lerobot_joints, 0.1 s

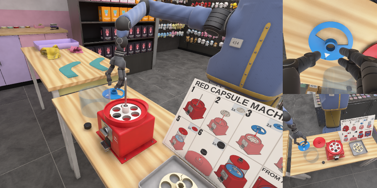R joints 120 75 -130 121 -61 -6 22, 656 -473 808, 27 10 -96, -36 93 0, 45, tips 0 -35 177, 15 33 178, -15 33 178. Torso joints 580. Camera 1028 380 1243, -50 -72 -48, -84 55 4
{"j1.pos": 119.5, "j2.pos": 74.6, "j3.pos": -129.6, "j4.pos": 120.8, "j5.pos": -61.2, "j6.pos": -5.9, "j7.pos": 21.7, "grip.pos": 30, "thumb_x.pos": 0.0, "thumb_y.pos": -34.6, "thumb_z.pos": 176.5, "index_x.pos": 15.2, "index_y.pos": 33.3, "index_z.pos": 178.0, "middle_x.pos": -15.2, "middle_y.pos": 33.1, "middle_z.pos": 178.2, "t1.pos": 580.3}

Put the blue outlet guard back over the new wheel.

{"j1.pos": 114.7, "j2.pos": 75.0, "j3.pos": -126.2, "j4.pos": 120.1, "j5.pos": -60.6, "j6.pos": -7.1, "j7.pos": 20.3, "grip.pos": 30, "thumb_x.pos": 0.0, "thumb_y.pos": -34.7, "thumb_z.pos": 176.5, "index_x.pos": 15.2, "index_y.pos": 33.4, "index_z.pos": 178.0, "middle_x.pos": -15.2, "middle_y.pos": 33.2, "middle_z.pos": 178.1, "t1.pos": 582.4}
